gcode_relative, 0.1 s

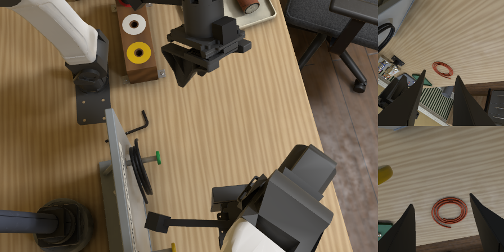R 269 -53 154, -2 -2 -100, 1 100 -2, 75. L 255 203 186, 4 -59 -81, 79 51 -33, 41. Camera 217 -77 803, 4 30 -95, 99 -11 1

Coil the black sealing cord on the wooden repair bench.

T2 G91 G1 X-11.0 Y-9.5 Z1.8 A-3.4 B-2.1 C-5.1 S37.0
